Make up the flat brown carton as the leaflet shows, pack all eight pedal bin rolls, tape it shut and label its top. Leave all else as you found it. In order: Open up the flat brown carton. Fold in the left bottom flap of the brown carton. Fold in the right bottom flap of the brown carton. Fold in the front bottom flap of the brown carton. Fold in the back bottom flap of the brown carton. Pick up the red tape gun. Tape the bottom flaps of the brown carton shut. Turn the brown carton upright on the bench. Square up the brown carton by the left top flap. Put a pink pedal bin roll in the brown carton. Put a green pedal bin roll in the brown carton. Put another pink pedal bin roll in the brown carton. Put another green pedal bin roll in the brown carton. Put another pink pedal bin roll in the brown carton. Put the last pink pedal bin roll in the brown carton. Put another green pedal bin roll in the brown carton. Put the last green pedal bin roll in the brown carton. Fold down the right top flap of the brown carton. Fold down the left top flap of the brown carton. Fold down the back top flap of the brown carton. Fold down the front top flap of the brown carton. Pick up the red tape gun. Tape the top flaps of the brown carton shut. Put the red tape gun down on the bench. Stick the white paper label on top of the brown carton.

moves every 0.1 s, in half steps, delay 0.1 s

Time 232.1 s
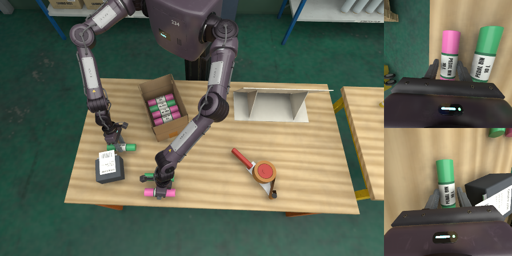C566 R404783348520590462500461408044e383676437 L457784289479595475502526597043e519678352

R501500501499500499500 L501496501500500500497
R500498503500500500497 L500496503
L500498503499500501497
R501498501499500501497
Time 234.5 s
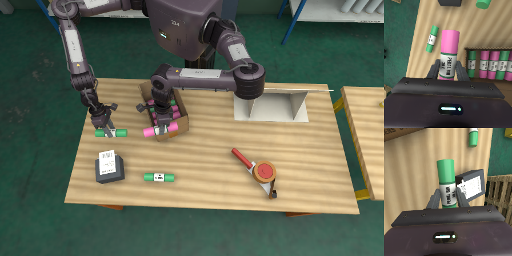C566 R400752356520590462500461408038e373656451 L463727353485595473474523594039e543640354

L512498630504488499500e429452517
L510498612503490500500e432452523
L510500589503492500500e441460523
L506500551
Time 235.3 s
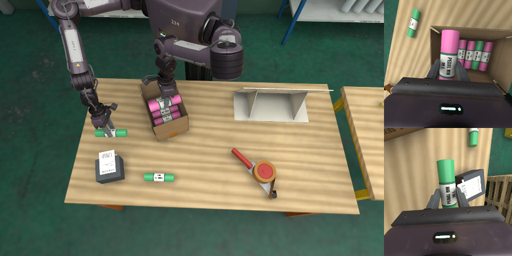C566 R400752356520590462500461408038e373656450 L466727383488596474465521592039e524626360

hold
R501496501
R501496501
hold
hold
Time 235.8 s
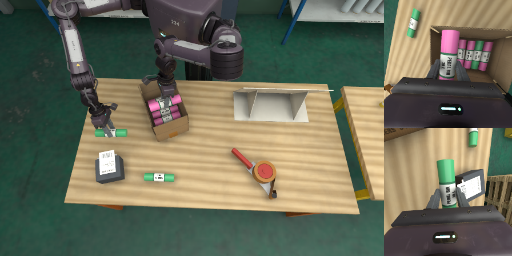C566 R400752356520590462500461408038e373656450 L466727383488596474466521592039e524626360

L497530503
L493564501
R501498501 L496590501500502500500
L499606501e455564480
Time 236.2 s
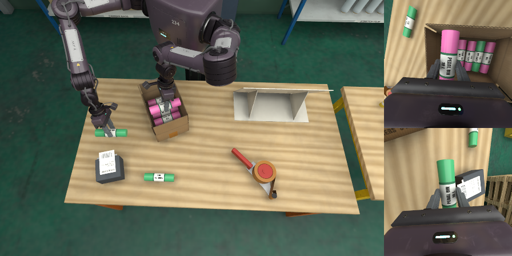C566 R400752356520590462500461408038e373656450 L465736383488596474466521592039e520630358

L501614501e449574486
L504614501e455582489
L503606503e472582489
L503590503e493588487
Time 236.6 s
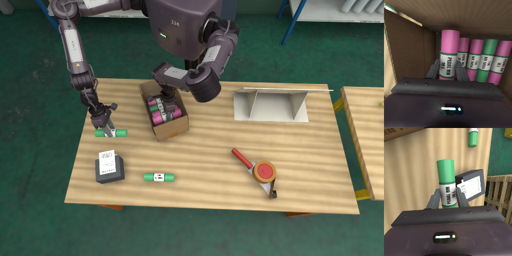C566 R400752356520590462500461408038e373656450 L465762383488596474466521592039e509646355

L501568501e506576489
L503548500499500501510e510554496
L503522503e508530497
L503504503e507510499
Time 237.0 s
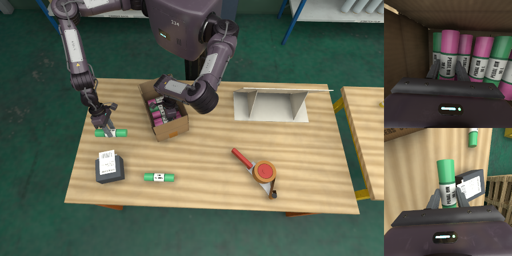C566 R400752356520590462500461408038e373656451 L465776383488596474466521592039e508663353

Le503502500
hold
L501502501
L503500500500500500500
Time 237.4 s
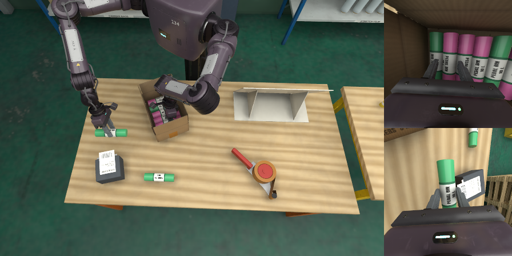C566 R400752356520590462500461408038e373656450 L465776383487596474466521592049e509664353

L501482501
L501456501
L501426501
R504492504 L503402503
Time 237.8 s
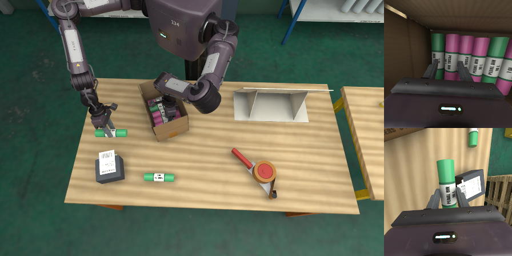C566 R400752356520590462500461408038e373656450 L465769383487596474466520592049e510661353

R513470510504496501500 L501382504e528418506
R524444518508492503500 L500372500e538410510
R543422531511490503500 L500368489503504500500e565414514
R560416542516488504500 L500374475504508499521e586412518
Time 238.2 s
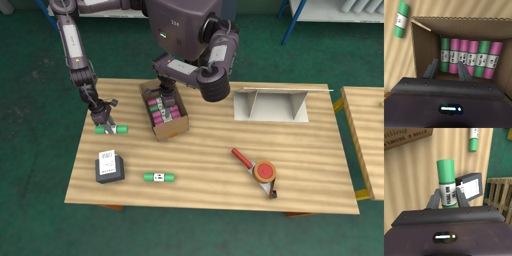C566 R403743359521592466504465406038e373652451 L465743382487596474467520592049e516644354

R577426551518486504500 L496396439507512499500e599438519
R591442559518486504500 L488424407508514500500e593478511
R596464562517486503500 L486458384508512500500e569508501
R599482565517486503500 L485482373507512501500e542520497
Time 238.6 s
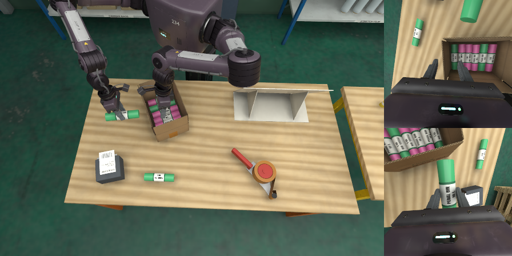C566 R421729371521596480515477404038e376641450 L463723366485597481475515596054e537631357

R599492568517484503500 L485494370506514500500e520520494
R602492570517484503500e534482466 L484498371506514500500e494514492
R601494572517486500500e537486463 L484504374504512501500e479514490
R598494569517486500500 L484514380506514503500e462518487
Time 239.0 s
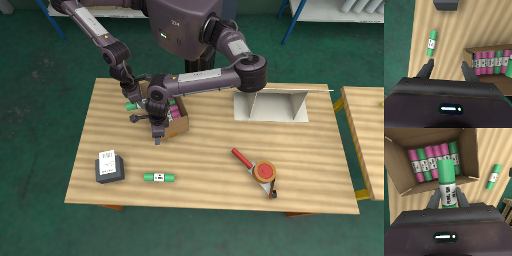C566 R444727385520598495526490404038e383636444 L459722337483598488485509598070e543634356

R582496559514488500500 L487550397506514503500e452530483
R562496545511490500500 L488586418504514501500
R533498527 L490610442504514501500e450572476
L490618459506512503500e453584479
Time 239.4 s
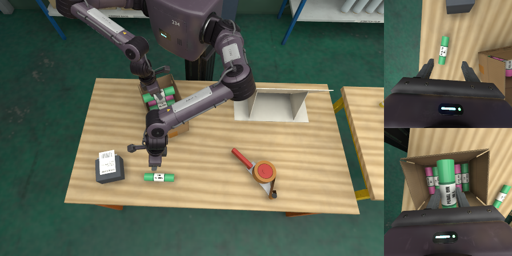C566 R460726396519598507534500406038e390634437 L457735315481598495495504600070e534641353

L493608473504510501500
L494584483501510501500
L496546496
L499514504
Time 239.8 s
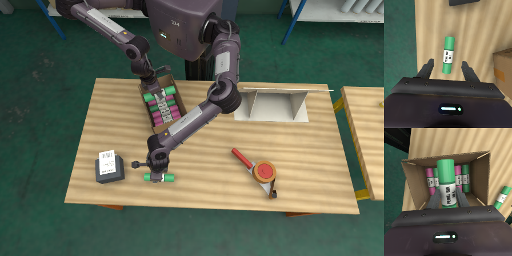C566 R460726397520598507534500406038e390635436 L456757308480598501503500600070e526655350

hold
hold
hold
hold
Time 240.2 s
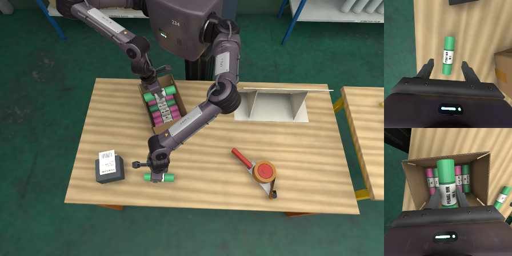C566 R460726397520598507534500406038e390635436 L456757308479598500503501600070e525657350

R499500501
R499500501
hold
hold
R501528504 L500534503
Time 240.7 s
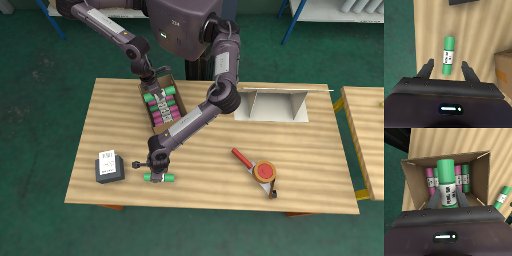C566 R460727396520598507534500406038e391635436 L455757308479598500503501600070e525657350

R504562504500498500500 L501574504500502500500
R504588501 L501596504e473572501
R500604500 L500598503
R500614503 L501582504
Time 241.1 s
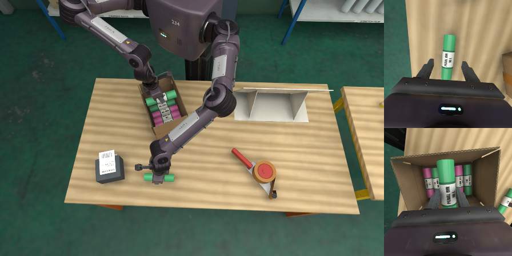C566 R461739397519598507535500406038e392641432 L456771308480598501504500600070e522666350

R500612506 L501554504
R499602507 L501524504
R499586504 L501504504
R500566503
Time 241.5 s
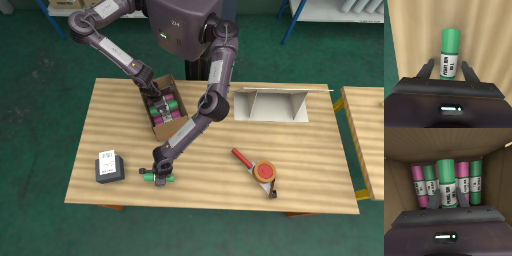C566 R461764397519598508535500406038e394656426 L456785308480598501504500600070e518675351

R500546503500500500511 L500498503500500500497
R499522501
R499504501
hold
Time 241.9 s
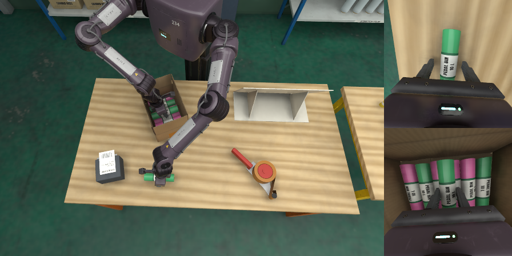C566 R461775397520598508535500406039e396663424 L456785308479598500504500600070e518675351

L500498503500500500497
hold
L500496503500500500497
hold
